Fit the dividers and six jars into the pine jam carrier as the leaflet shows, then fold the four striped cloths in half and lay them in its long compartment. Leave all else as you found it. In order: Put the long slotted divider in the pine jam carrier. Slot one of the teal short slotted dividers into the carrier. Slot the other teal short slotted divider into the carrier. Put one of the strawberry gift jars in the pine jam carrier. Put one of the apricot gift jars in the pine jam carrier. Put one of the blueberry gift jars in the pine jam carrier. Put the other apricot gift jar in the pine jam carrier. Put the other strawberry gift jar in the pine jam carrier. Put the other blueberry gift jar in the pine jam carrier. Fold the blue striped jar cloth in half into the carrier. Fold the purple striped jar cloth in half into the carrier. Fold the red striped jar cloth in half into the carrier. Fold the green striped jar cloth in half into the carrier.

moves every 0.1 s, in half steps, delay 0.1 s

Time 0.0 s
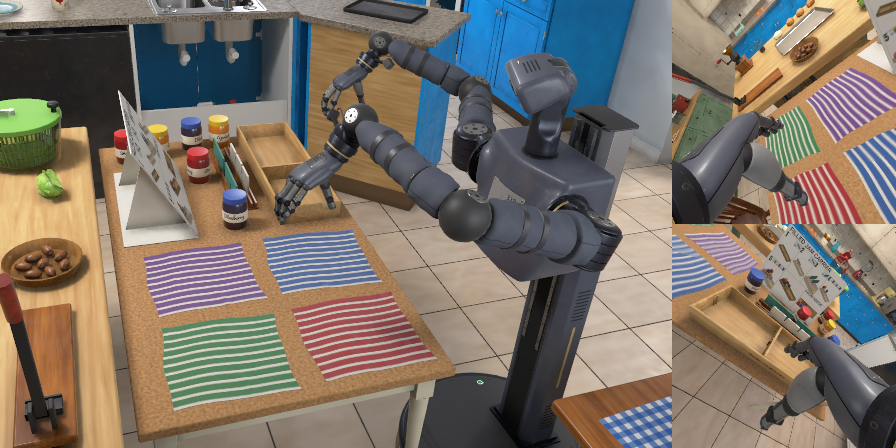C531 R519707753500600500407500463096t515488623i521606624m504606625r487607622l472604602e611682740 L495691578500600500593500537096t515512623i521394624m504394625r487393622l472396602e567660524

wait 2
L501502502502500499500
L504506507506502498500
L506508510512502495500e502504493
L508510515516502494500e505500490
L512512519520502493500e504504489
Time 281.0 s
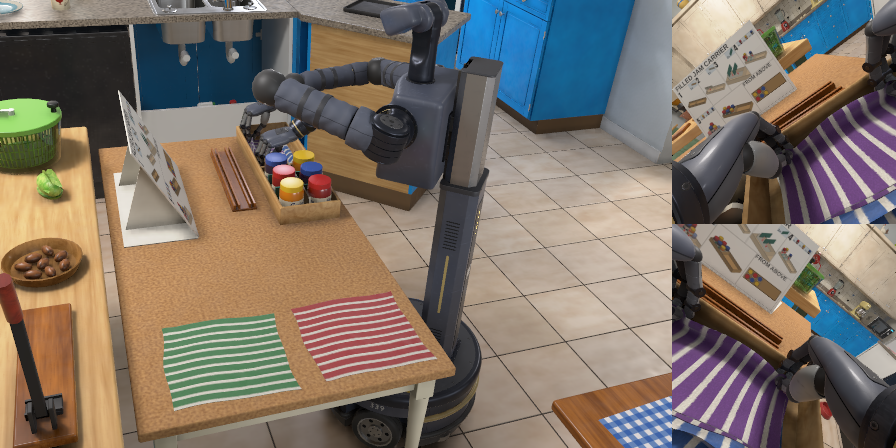C531 R444749789478596483411473464000t515542623i521555625m505552624r488550622l473551609e547705841 L459749747472596500592527527000t517455622i522443626m504447624r487449622l472447609e466669692

Lm500502499l500501500
hold
L493504498
R500506500 L500504500
R507504502 L504502502
R508504503t501509497i499494498m500500499r500502500l499502500 L507502502t500495498i499507497m500500499r500498500l500498500
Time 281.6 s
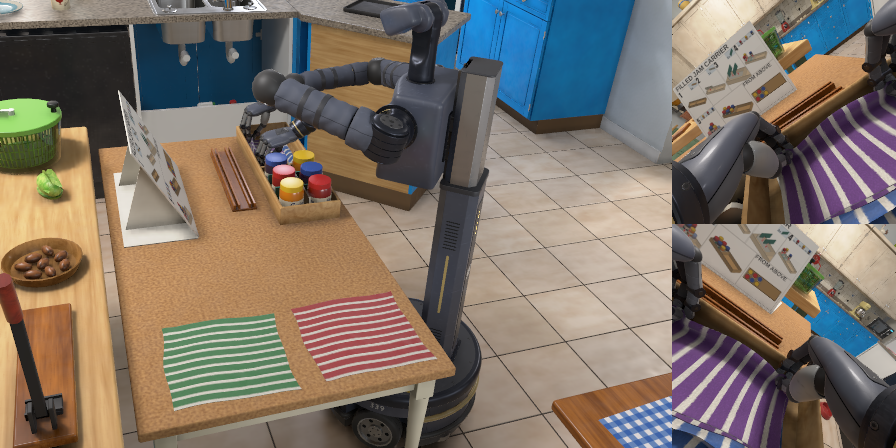C531 R444749789478596483411473464000t515542623i521555625m505552624r488550622l473551609e548705841 L459749747472596500592527527000t517455622i522443626m504447624r487449622l472448609e466669692

R508500503t500499500i500500499m499504500r500506500l500505500 L508500503t499504501i499501499m500496501r500493500l500494500
R508498501t500491501i500506500m499508501r500510500l500509500 L510500502t499512502i499496499m500492501l500491500
R510498502i500504500m500506501l500506500 L508498503t499512503i499497500m500494501r500492500l501493500
R507498502500502500500t500488501i500508500m500507501r500508500l500507500 L505498503t499512502i500493501m500493501r500492500l500492500
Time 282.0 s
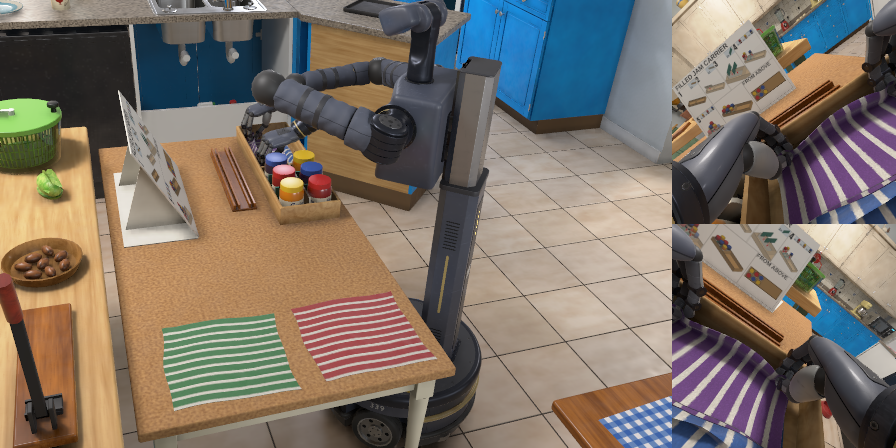C531 R446749790479596483411474463001t515540623i521557625m504557624r488556622l473556609e549705842 L460749747472596500592526527002t516459623i521442625m504443625r487444622l472442609e466669693

R505498503t500494500i500504500m500504500l500507500 L505498503t500506500i500496500m500496500
R503494503t500495500i500505500m500505500r500505500l500508500 L504494502t500504500i500496500m500496500r500495500l500495500
R503488500502498499500t500497500i500503500m500504500r500504500l500506500 L503488500500500497500t500502500
R500480497502498496500i500503500 L500482497502500496500t500502500i500498500m500498500r500497500l500497500
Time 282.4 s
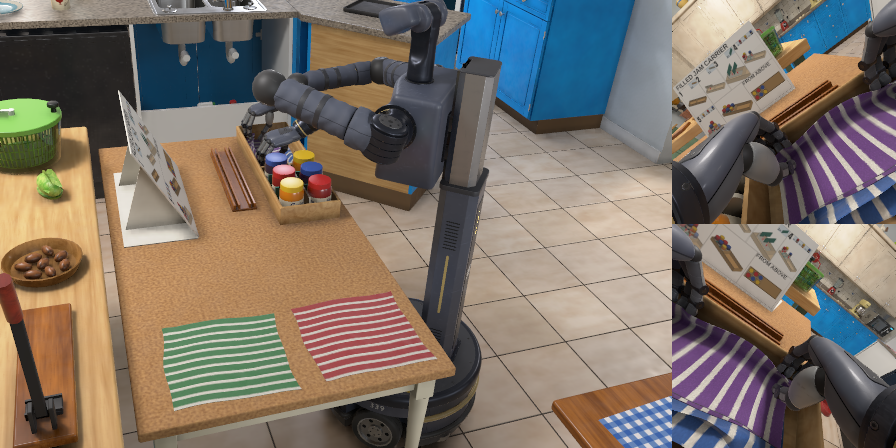C531 R447749790479596483410474464019t515530624i521564625m504564625r488564622l472566609e550705843 L462749748473596501593526527019t515470624i521436625m504436625r487436621l472434609e467669694

R500476497502500493500t500496500i500504500m500504500r500504500l500504500 L500476497502500493500t500504500i500497500m500497500r500497500l500496500
R502466499503500492500 L500466500502500493500i500497500m500497500r500497500
R503458500503500492500t500496500i500504500m500504500r500504500l500504500e487466501 L501458502502502493500t500503500i500497500m500497500r500497500l500497500
R503448500505498490500t500497500r500503500l500503500e487462501 L504450502504502489500t500504500i500496500m500496500r500496500l500497500
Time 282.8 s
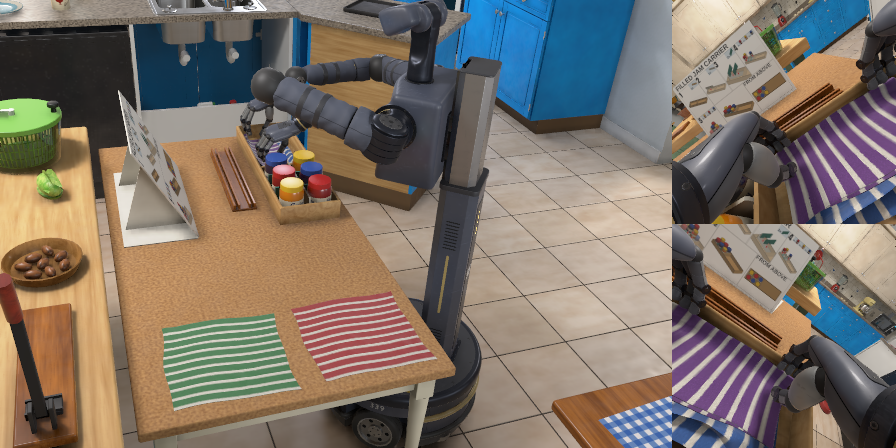C531 R447744790483597484410478463027t515526624i521568625m504569625r488569622l472571609e549702843 L462744748477597502594522528027t515474624i521433625m504432625r487432622l472430609e466666690

R503442500505498488500t500495500i500504500m500504500r500504500l500504500 L504444499504500486500l500497500
R503438500505498488500r500504500l500503500 L503438500504500486500t500505500i500496500m500496500r500496500l500496500e503464468
R504436502505500488500t500496500i500504500m500504500r500504500l500504500 L504436502504502486500i500497500m500497500r500497500e505464469
R505438503507500486500t500496500i500504500m500503500r500504500l500504500 L504438502504502486500t500505500i500495500m500496500r500496500l500495500e503470468
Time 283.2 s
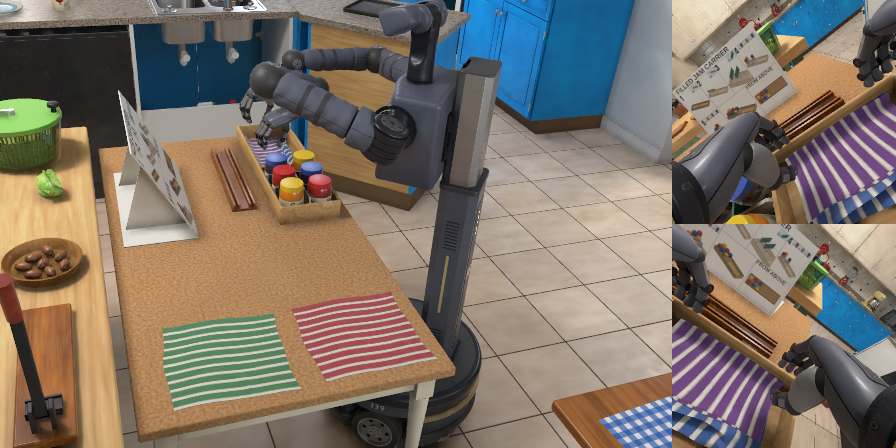C531 R448732790491599487409487462037t515521624i521573625m504573625r488573622l472575609e546694842 L463732748486599504595513527035t515478624i521428625m504428625r487428622l472426609e466660684

R506442500507498486500t500496500i500504500m500503500r500503500l500504500 L504444502502502487500m500497500r500497500
R503454500505498490500m500502500 L504454502502500490500t500503500i500497500m500497500r500497500
R503466500502500493500 L503466500502500493500
R501480502502500496500 L501478502502500496500
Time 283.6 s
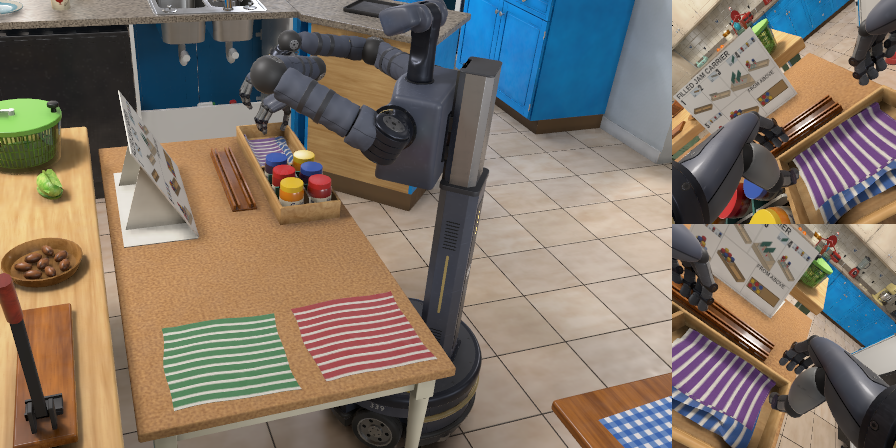C531 R450720791500600492408497461045t515517624i521577625m504577625r488577622l472580609e542687840 L464720749495600507596503526044t515483624i521423625m504424626r487423622l472421609e467654678

R503490500502500496500 L503490500500500497500
L501496502
R500498500
hold
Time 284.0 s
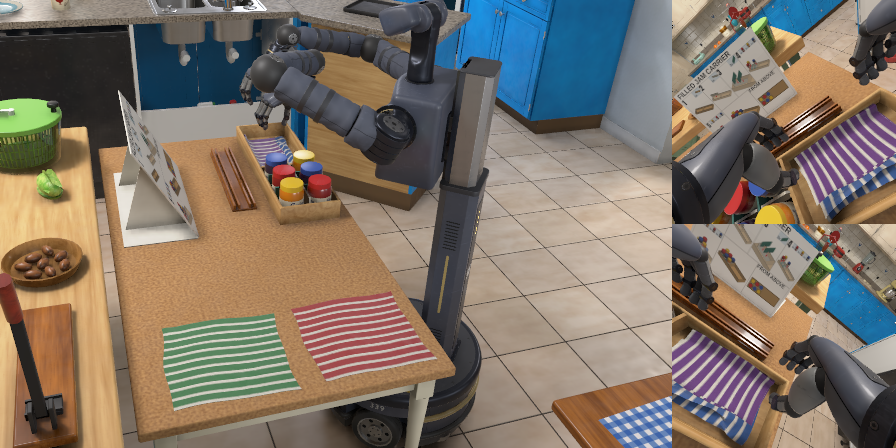C531 R450717791503600492408500461046t515516624i521577625m504577625r488577622l472580609e541685840 L465717749497600507596501526046t515483624i521423625m504423626r487422622l472421609e467653677

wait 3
B500500501
B500500507
B500500515
L500500497 B500500523
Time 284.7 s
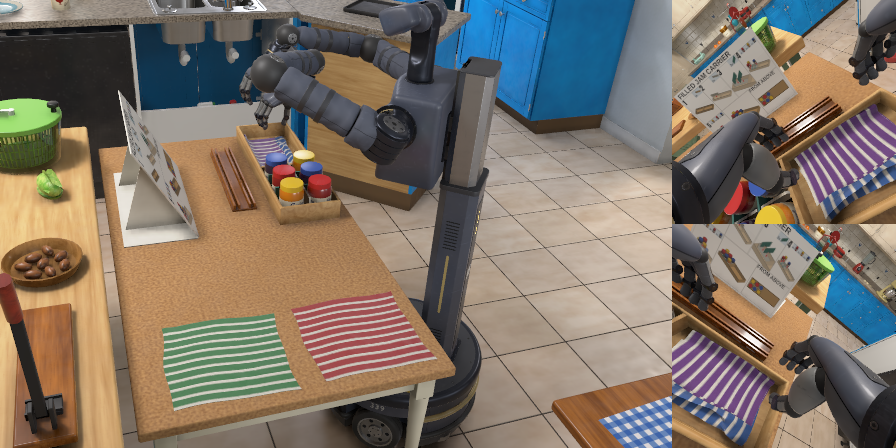C531 R450717791503600492408500460046t515516624i521577625m504577625r488577622l472580609e540685839 L465717749497600507596501527046t515483624i521423625m504423626r487422622l472421609e467653676

B500500530
B500500538
R500500497 B500500545
L500500497 B500500551
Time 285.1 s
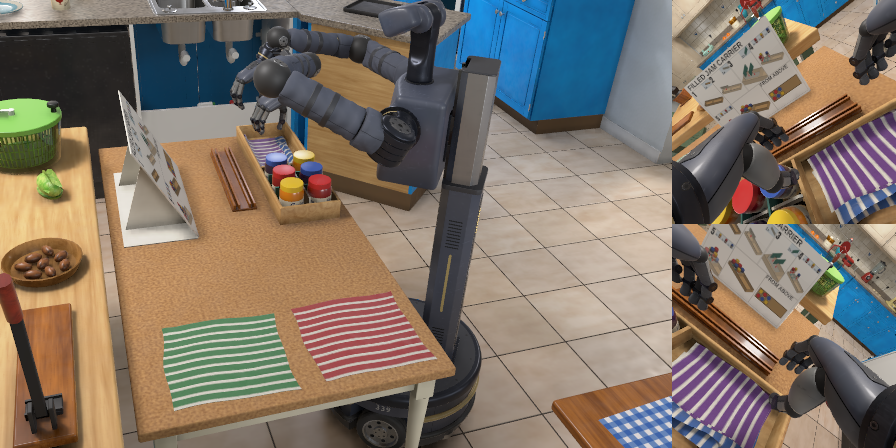C531 R443717779503600493412500452046t515516624i521577625m504577625r488577622l472580609e529685836 L462717738496600507594501535046t515483624i521423625m504423626r487422622l472421609e471653667

B500500557
B500500563
R499498498 B500500568
B500500572
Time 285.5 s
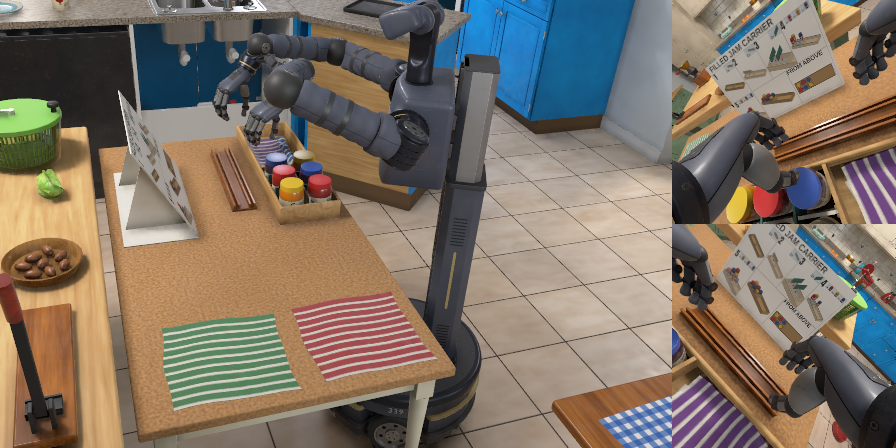C531 R433717755505600493421500438046t515516624i521577625m504577625r488577622l472580609e508685826 L458717718495600506586501550046t515483624i521423625m504423626r487422622l472421609e479653649

R500498497 B500500575
L500498497 B500500579
R502500499 B500500581
B500500583
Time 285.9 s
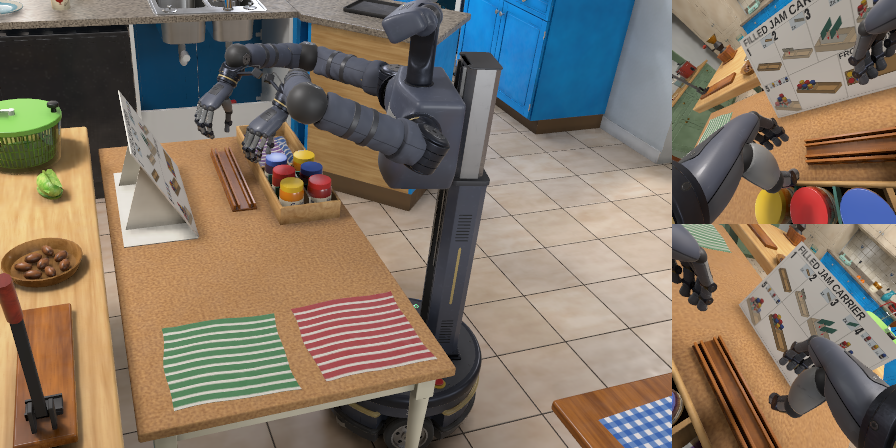C531 R426717722506600495437500422046t515516624i521577625m504577625r488577622l472580609e484685807 L459717691494600505573501568046t515483624i521423625m504423626r487422622l472421609e495653629

B500500584
B500500585
B500500585
B500500584
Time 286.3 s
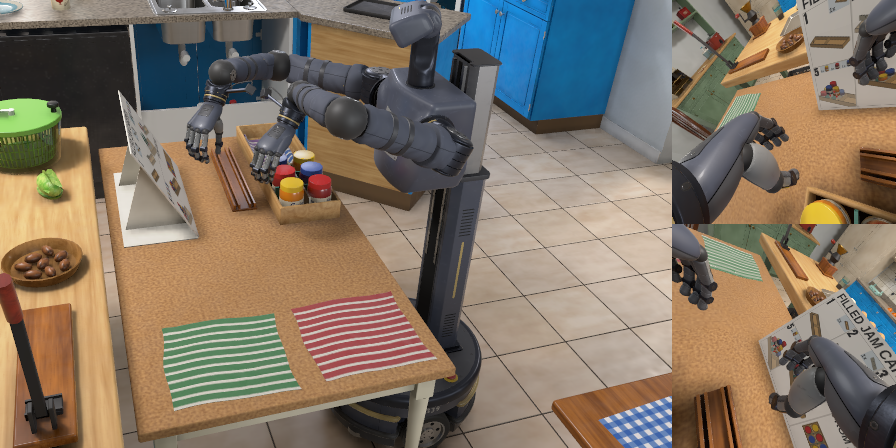C531 R428717684507600496458500409046t515516624i521577625m504577625r488577622l472580609e462685780 L468717662493600503554501584046t515483624i521423625m504423626r487422622l472421609e518653611

B500500581
B500500578
B500500575
B500500572
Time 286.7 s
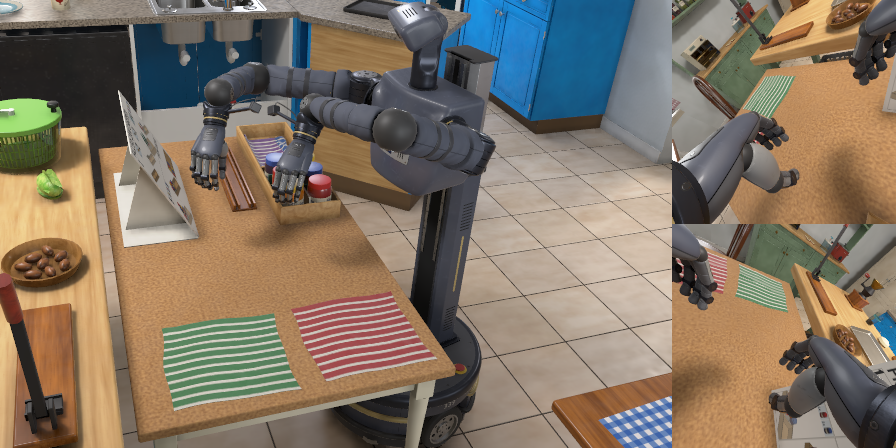C531 R439717648508600498482500402046t515516624i521577625m504577625r488577622l472580609e448685750 L482717637492600502532501595046t515483624i521423625m504423626r487422622l472421609e544653599

B500500567
B500500562
L500500503 B500500556
B500500549
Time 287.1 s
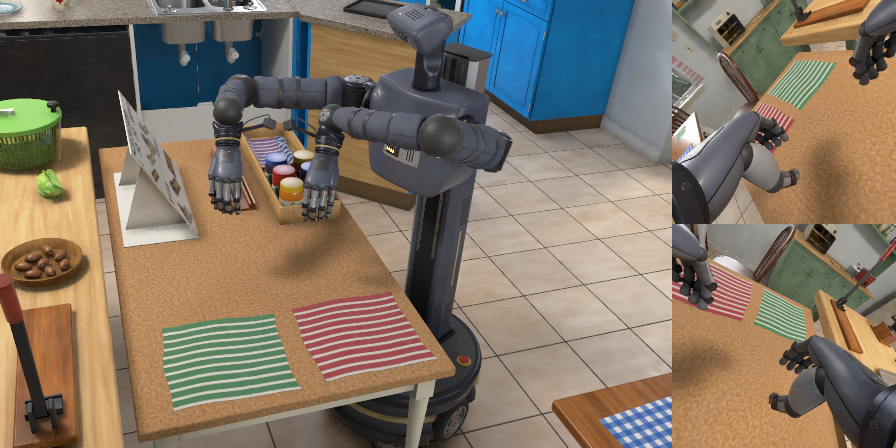C531 R454717621508600500502500400046t515516624i521577625m504577625r488577622l472580609e443685723 L499717619492600500512501599046t515483624i521423625m504423626r487422622l472421609e567653594

L498500501 B500500542
R497500503 B500500536
B500500529
B500500521
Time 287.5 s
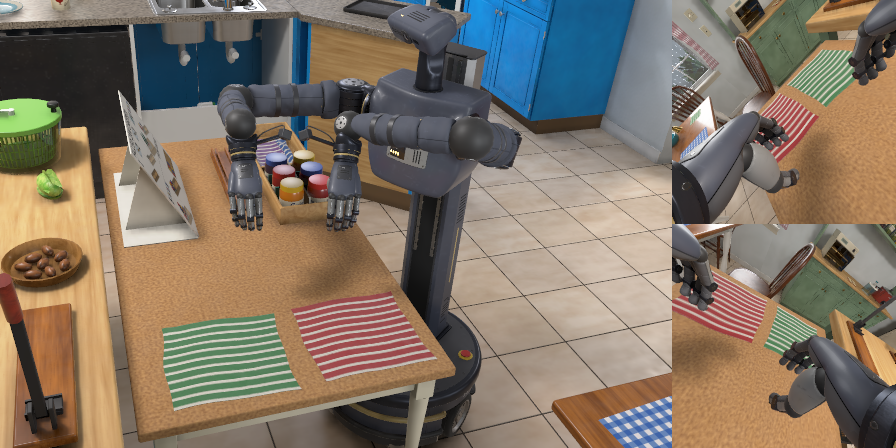C531 R467717606508600501515500401046t515516624i521577625m504577625r488577622l472580609e442685705 L511717610492600499498501600046t515483624i521423625m504423626r487422622l472421609e582653594

L498500501 B500500513
R498500504 L497500503 B500500506
hold
hold
